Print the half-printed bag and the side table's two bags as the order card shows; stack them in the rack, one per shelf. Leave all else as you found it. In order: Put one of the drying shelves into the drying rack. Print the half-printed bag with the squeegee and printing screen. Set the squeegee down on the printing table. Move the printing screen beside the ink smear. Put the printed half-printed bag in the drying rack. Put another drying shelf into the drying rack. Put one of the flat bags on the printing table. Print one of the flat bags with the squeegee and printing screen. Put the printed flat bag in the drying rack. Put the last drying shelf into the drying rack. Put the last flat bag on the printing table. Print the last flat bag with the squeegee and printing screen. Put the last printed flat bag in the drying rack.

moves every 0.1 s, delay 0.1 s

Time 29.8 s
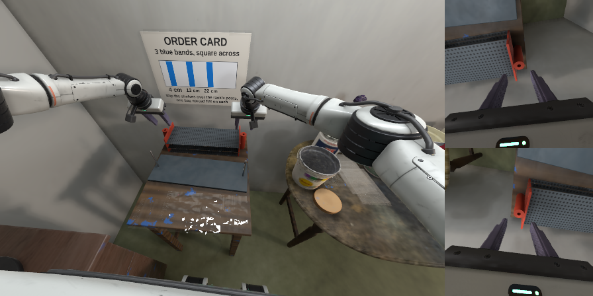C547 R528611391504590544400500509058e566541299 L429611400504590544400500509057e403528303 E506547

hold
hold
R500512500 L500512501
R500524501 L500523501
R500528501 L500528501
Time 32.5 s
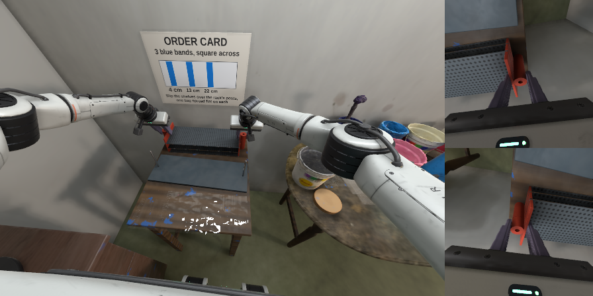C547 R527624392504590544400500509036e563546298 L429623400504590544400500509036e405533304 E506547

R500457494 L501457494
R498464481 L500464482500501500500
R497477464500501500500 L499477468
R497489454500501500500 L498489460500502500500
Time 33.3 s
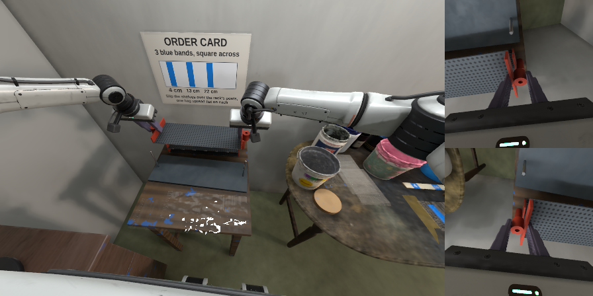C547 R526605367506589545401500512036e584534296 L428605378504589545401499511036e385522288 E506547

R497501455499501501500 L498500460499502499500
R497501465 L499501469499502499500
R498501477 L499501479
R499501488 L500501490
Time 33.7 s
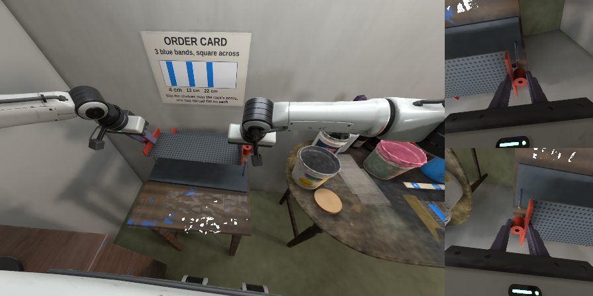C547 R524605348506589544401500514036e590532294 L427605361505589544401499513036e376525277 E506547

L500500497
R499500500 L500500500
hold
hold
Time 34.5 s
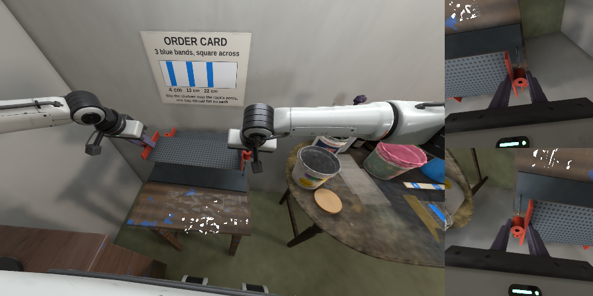C547 R524607345507590544401500514036e590533293 L427607358506590544401500514036e374525275 E506547

R499512499 L500512499
R500511500 L501510500
R500509500 L501509500
R499505499 Le498506498
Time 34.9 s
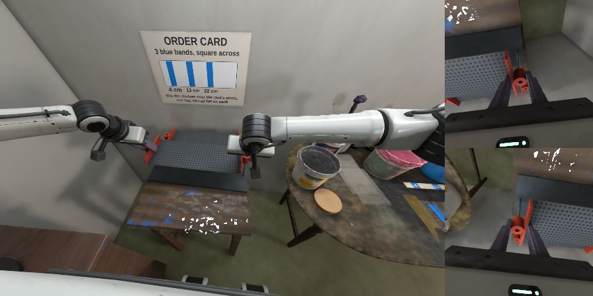C547 R524613344507590544401500514036e590536293 L427613358506590544401500514036e375527276 E506547

hold
hold
R500500500 L501500500
R500502500 L501502500
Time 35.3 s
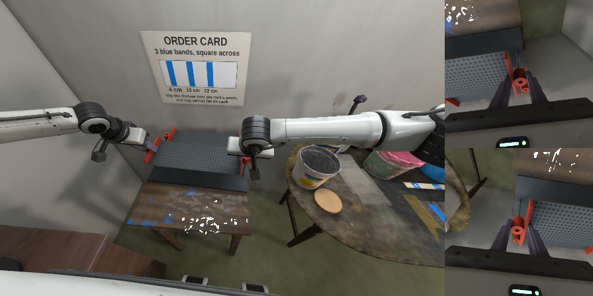C547 R524613344507590544401500514036e590536293 L426613358506590544401500514036e374528276 E506547

R500513500 L500513500
R499525500 L500525500
R499533500 L500533500501501499500
R499535500 L500535500
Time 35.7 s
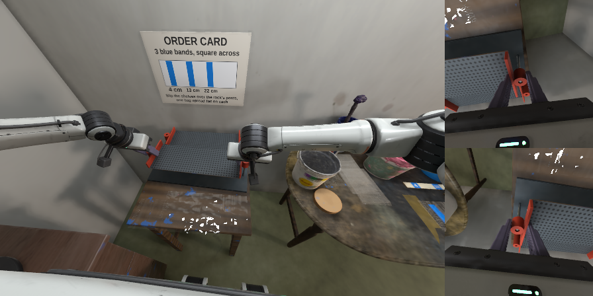C547 R524621344506590544401500514036e589539294 L426621358506590544401500514036e375530277 E506547

R500535499 L501535499500501499500
R500533499 L501532500e508510510
R500526500 L500526500e507506509
R499518500 L500518499
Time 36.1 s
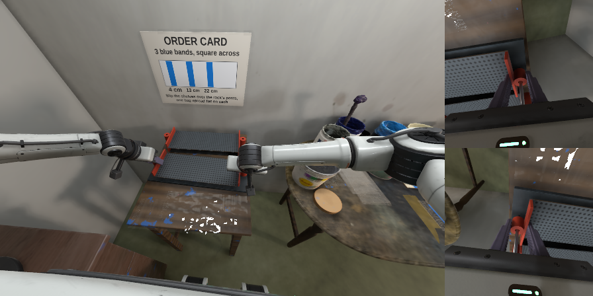C547 R524636344506590543401500514036e587548293 L426636358506590544401500514036e378536281 E506547

R500509499 L500509499
hold
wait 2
R500500500500500500518 L501500500500500500518
hold
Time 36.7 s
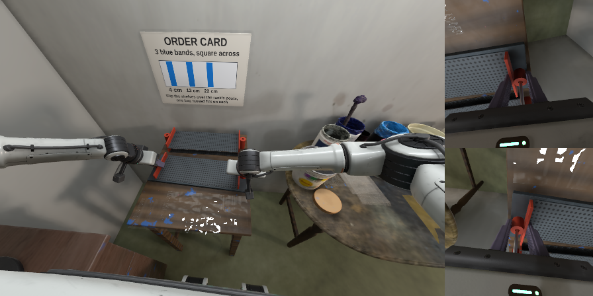C547 R524640344506590544401500514036e586551293 L426640358506590544401500514036e379537283 E506547

hold
hold
hold
hold
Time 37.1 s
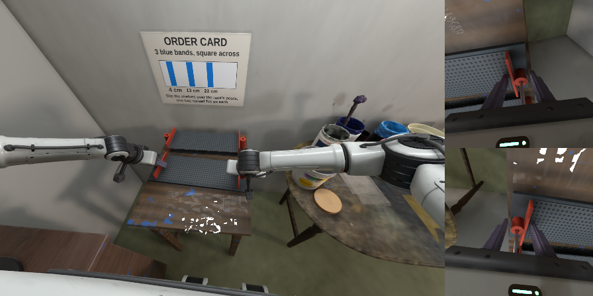C547 R524640344506590544401500514054e586551293 L427640358506590544401500514054e379537283 E506547

R500492500 L499494499
R500479498 L499484497
R499467496 L500473497
R499458495 L500466496
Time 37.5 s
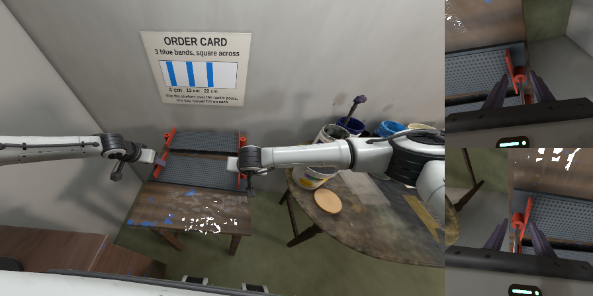C547 R524633343506590544401500514054e587548293 L426635357506590544401500514054e378536282 E506547

R501453494 L500463495
R505452493499500500500 L500461495499500500500
R514455491496499500500 L503460494498500500500e495486490
R526462489492499500500 L508461492496500501500
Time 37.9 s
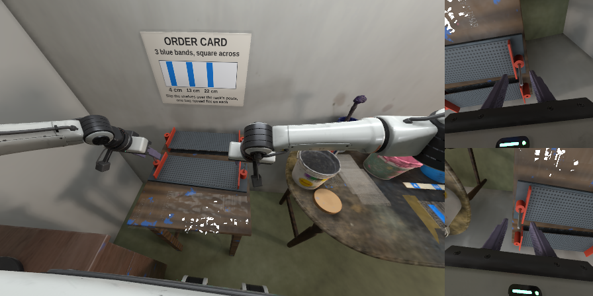C547 R527610340506591542401500514054e594534292 L427615355506590543401500514054e374529275 E506547

R535468489490500501500 L513463490493499501500
R540471489489500501500 L518464490490499501500
R542473488489499501500 L521466488488499501500
R542474488489499501500 L523467487487499502500
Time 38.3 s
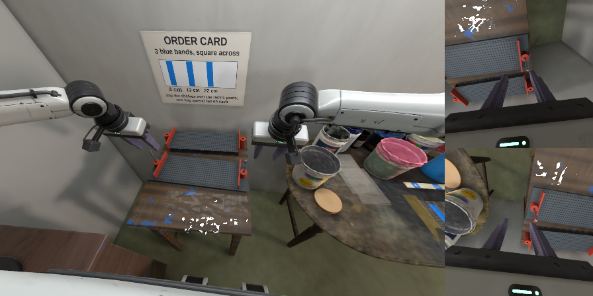C547 R541598335504596529401500513054e605528285 L433601351505594533401500513054e375524276 E506547

R542473488488499501500 L523468487487499502500e521478521
R542473488488499501500 L523469488487499501500e523477520
R540474488489499501500 L523470488488499501500
R538474488490500500500 L521472488488499501500
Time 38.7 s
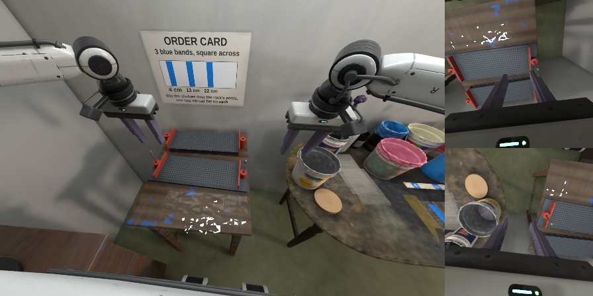C547 R560586329501599512401499511054e616524275 L443587345502599514401500511054e384515285 E506547

R533478490491500500500 L517477491490499501500
R524484493493499500500 L513483494493500501500
R514491496496500500500 L508490496496500501500
L503496498
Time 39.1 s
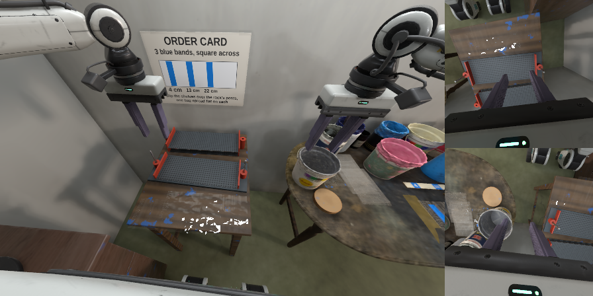C547 R572577325499600501400499510054e620522269 L450577341500600501401500511054e393510291 E506547

R501500500
hold
hold
R500500500
hold
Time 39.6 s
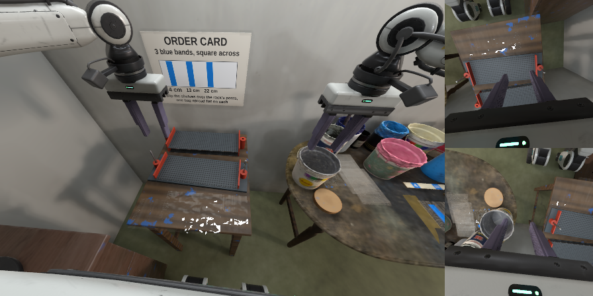C547 R573577325500600500401500510054e621522268 L450577341500600500401500511054e394509291 E506547

B500500497
B500500491
B500500484
B500500478
R501500500 B500500471
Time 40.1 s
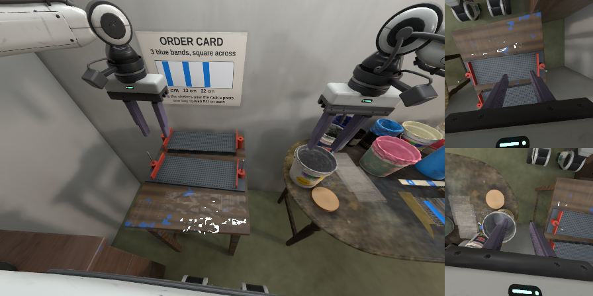C547 R573577325500600500401500511054e621522268 L450577341500600500401500511054e394509291 E506547

L501500500 B500500465
B500500459
R501500499 B500500454
B500500449
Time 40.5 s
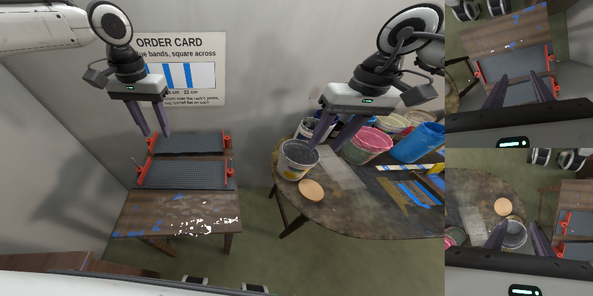C547 R573577325500600500401500511054e621522268 L451577341500600500401500511054e394509292 E506547

B500500444
B500500439
L501500501 B500500435
B500500431
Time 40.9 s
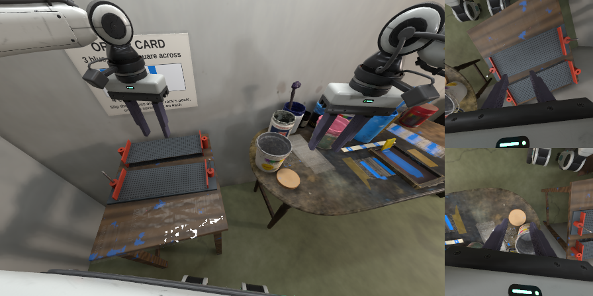C547 R573577325500600500401500511054e622522265 L451577341500600500401500511054e396509294 E506547

B500500427
B500500424
B500500422
B500500421
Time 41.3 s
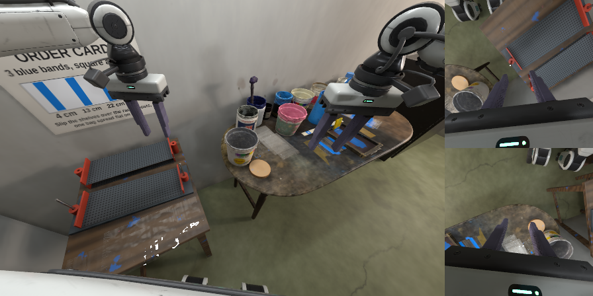C547 R573577325500600500401500511054e621522268 L451577341500600500401500511054e394509292 E506547

B500500419
B500500418
B500500417
B500500417
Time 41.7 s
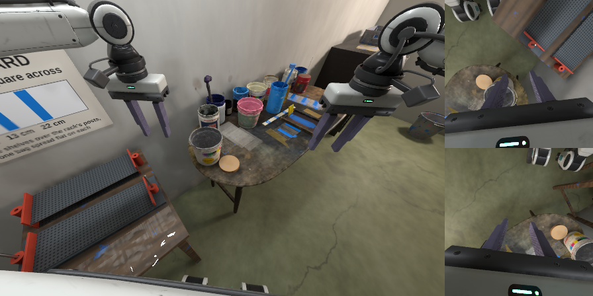C547 R573577325500600500401500511054e623522264 L451577341500600500401500511054e397509295 E506547

B500500418
B500500420
B500500421
B500500423
